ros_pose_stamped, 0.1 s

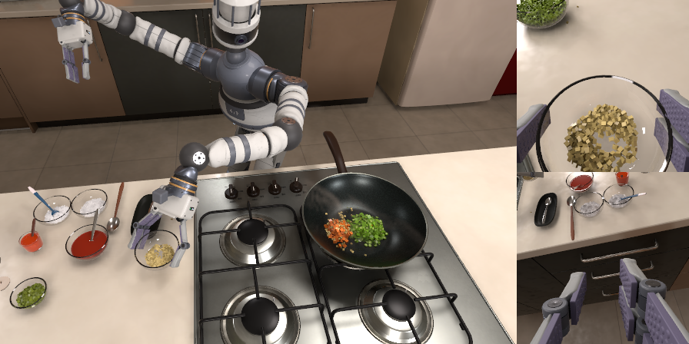R 498 -237 227, 49 54 -68, 61 -78 -18, 30. L 723 316 64, 78 15 -61, 19 -98 0, 94. Camera 935 766 729, -58 -44 -69, -61 79 0
right_pose: {position: {x: 0.4980, y: -0.2373, z: 0.2273}, orientation: {x: -0.878, y: -0.265, z: -0.342, w: 0.205}}
right_gripper: {position: 0.0300}
left_pose: {position: {x: 0.7226, y: 0.3159, z: 0.0639}, orientation: {x: -0.892, y: -0.083, z: -0.441, w: 0.042}}
left_gripper: {position: 0.0943}

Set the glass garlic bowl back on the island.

left_pose: {position: {x: 0.7328, y: 0.3288, z: 0.0419}, orientation: {x: -0.891, y: -0.082, z: -0.444, w: 0.042}}
left_gripper: {position: 0.0871}
